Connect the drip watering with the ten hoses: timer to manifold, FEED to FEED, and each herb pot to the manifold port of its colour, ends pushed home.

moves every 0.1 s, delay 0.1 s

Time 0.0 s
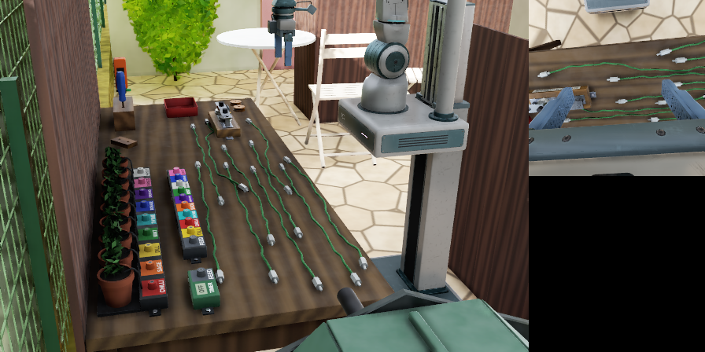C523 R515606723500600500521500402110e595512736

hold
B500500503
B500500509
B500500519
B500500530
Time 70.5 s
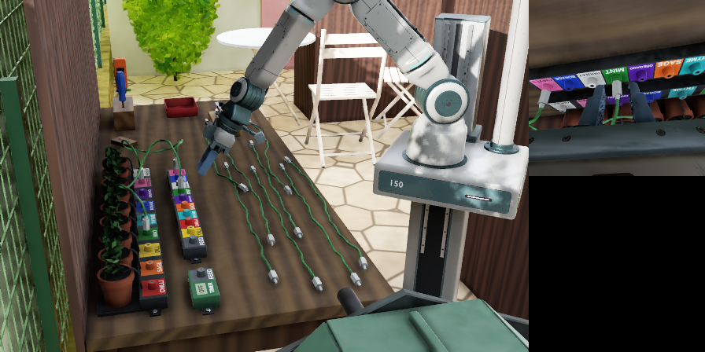C523 R459653619448585495511500401029e547537620

R508496498502504491500
R514496498501506487500
R520496494501510481500
R524497491501513478500
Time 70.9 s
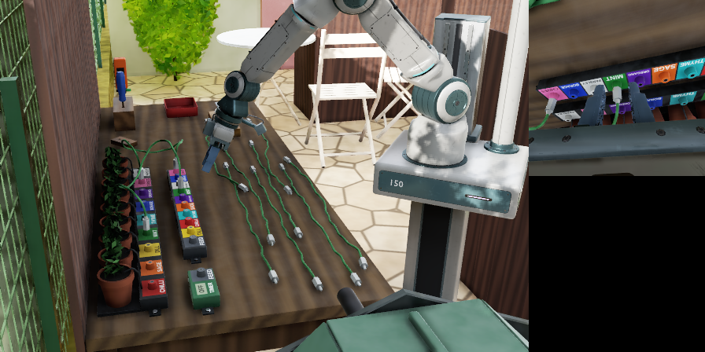C523 R463651618461592498504500400029e549539600

R525497489500514477500
R525498488498515478500
R524500487497516479500
R523501485496516479500
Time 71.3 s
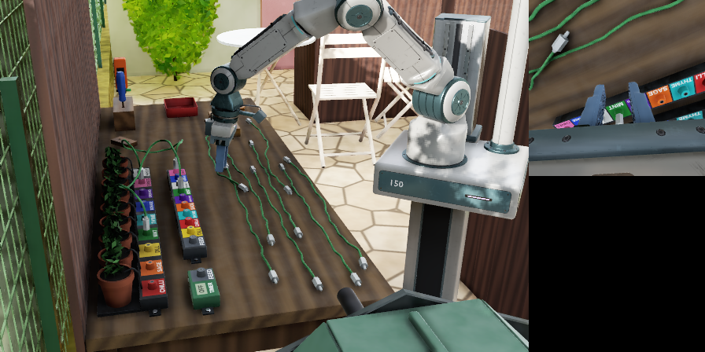C523 R474649613492600501484500401029e549545587

R522501483495517480500
R522501482493518482500
R521501482492519483500
R520502481491519484500
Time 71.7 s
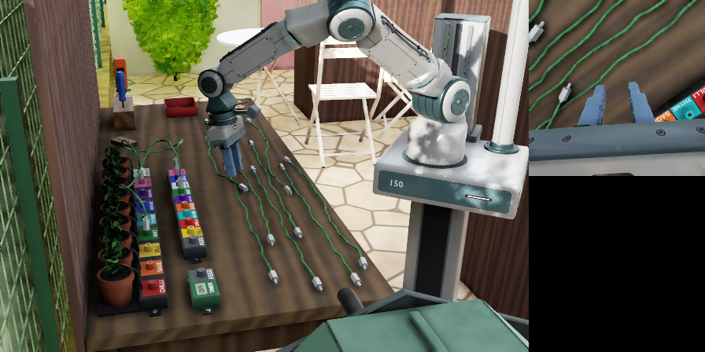C523 R483650606520598492460501408029e545550586

R518503480491520486500
R518503480490521487500
R517503480490521489500
R515504480490522490500
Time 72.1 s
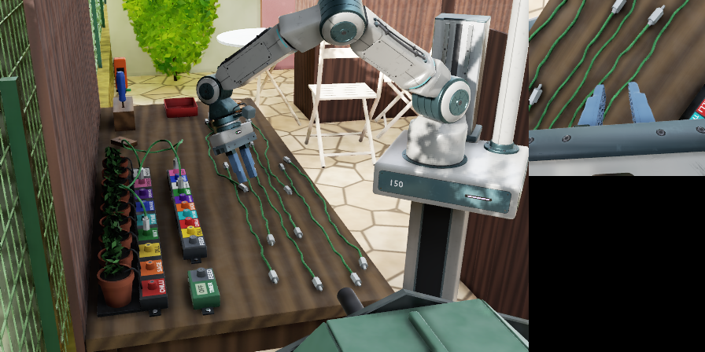C523 R491651597534589471435500424029e542552589

R514505479490522491500e499499504
R513506480490523493500e500498504
R511507480490523495500e501496504
R509508480490524496500
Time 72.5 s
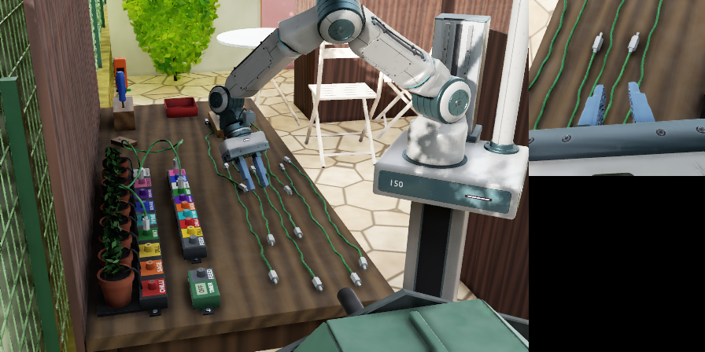C523 R497653588532579447414501450029e541552591

R507510481491523497500
R506513483493519498500
R504514486495513499500
R502510491498507499500
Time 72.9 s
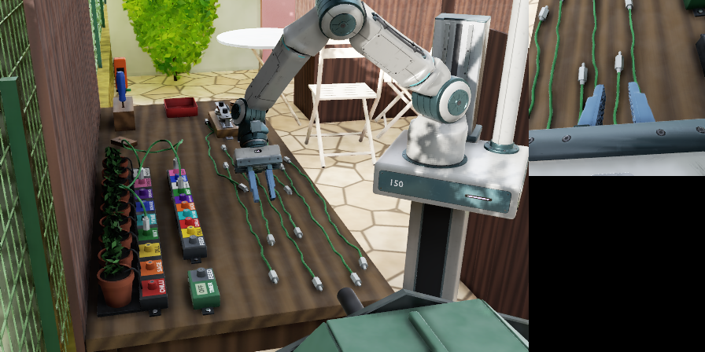C523 R500658580514569429402500480029e541550593

R501504496
hold
hold
R502505489499500501497
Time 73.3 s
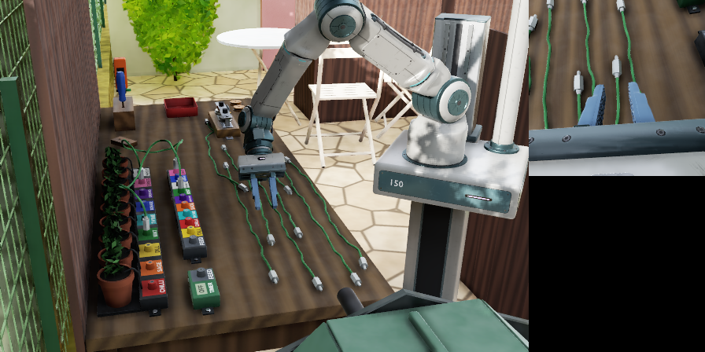C523 R501660578511568427401501486029e541551592

R504510477499501502500
R505514470
R506517470500501501500
R504518477500502500500
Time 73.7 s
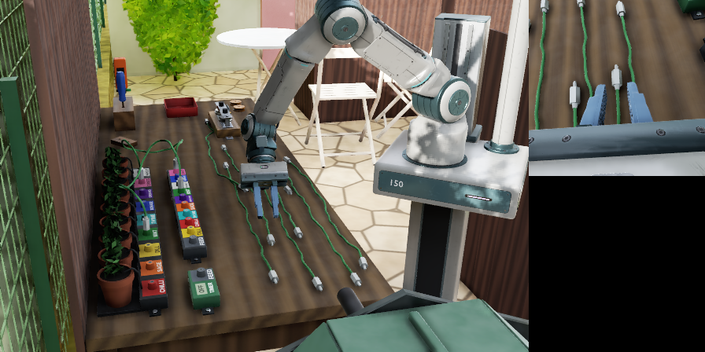C523 R502664570509567427401499487026e541553589

R503518483
R502515491
R501512495e497510494
Re498507495
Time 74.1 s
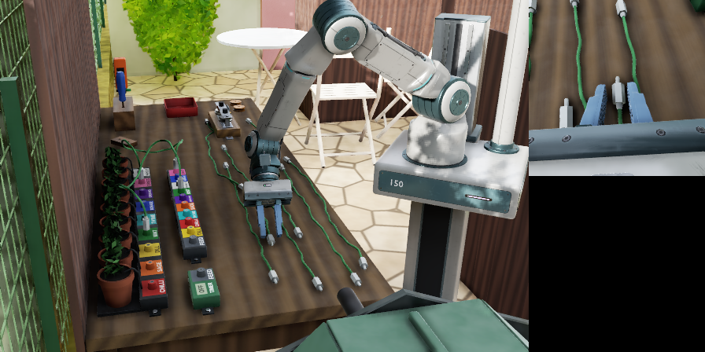C523 R503672562508567426401499489026e540557585

R500502500
hold
R500500500500500500474
hold
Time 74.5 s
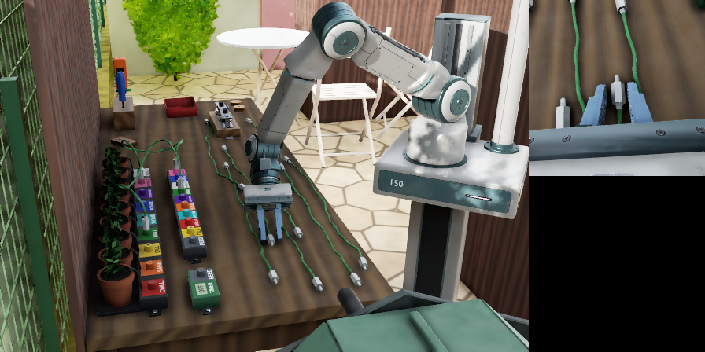C523 R503673561508567426401499489026e540559583

hold
hold
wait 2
R500489500500499500500
R500477501502497500500
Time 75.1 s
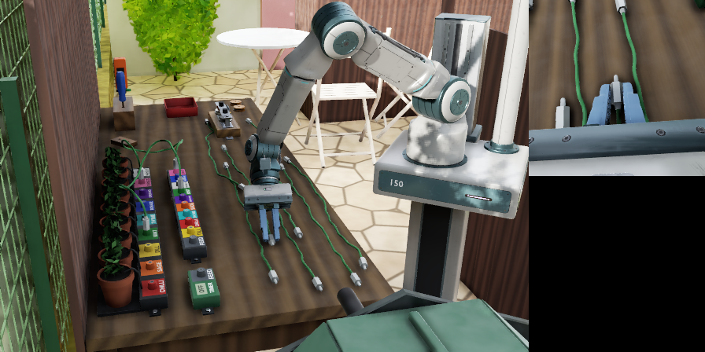C523 R503673561508567426401499489015e540559583

R499466505506493501500
R497461508510488502500
R495459512513483503500
R493460515514481505500
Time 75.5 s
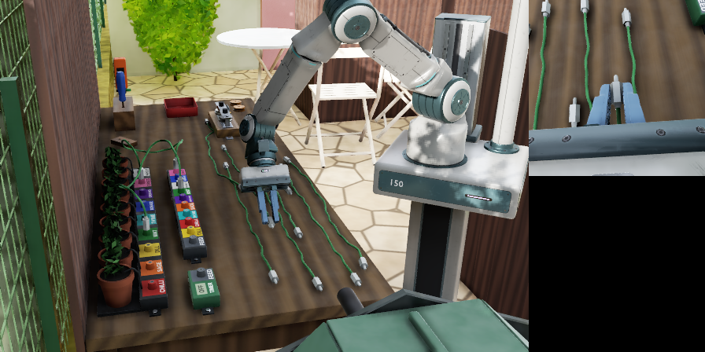C523 R503660563514573433402499479015e547549584

R489463520514480506500e519486495
R485465523514480507500
R481469527514480508500
R478472531514481509500
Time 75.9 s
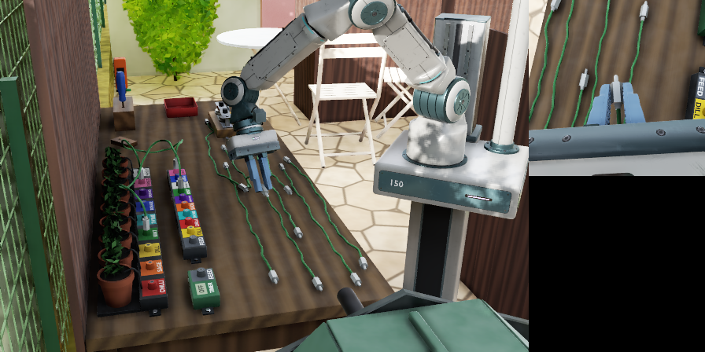C523 R498644572523587456413498451015e555542583

R475477533513481510500
R472480534512480511500
R470483535511480512500
R468485535510481512500
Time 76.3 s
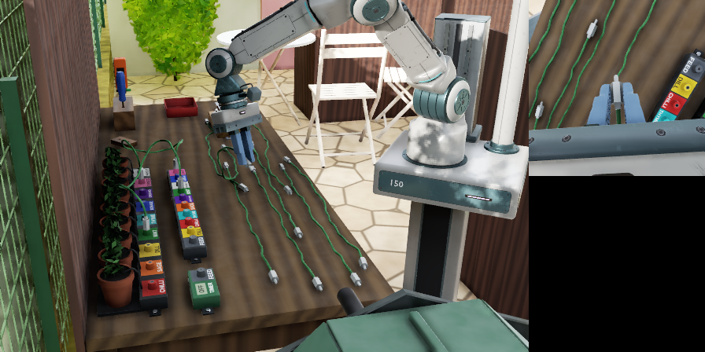C523 R488633586519596480431499428015e556541584

R467487533509481513500
R465489532508480514500
R462490529507480515500e495502505
R459491526506481516500
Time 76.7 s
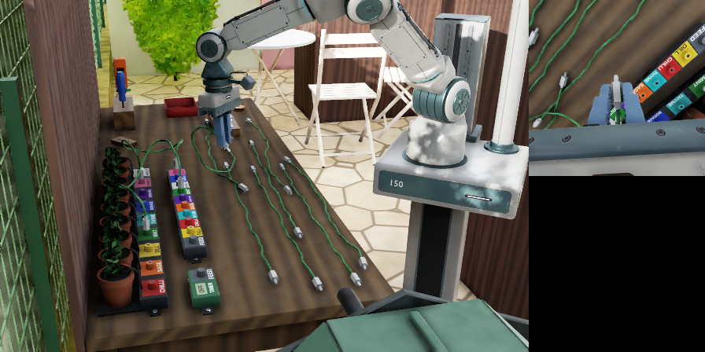C523 R474627600504600497455499411015e554541587

R456492519505481516500
R454494512504481516500
R452499501503481516500
R453504492501481517500
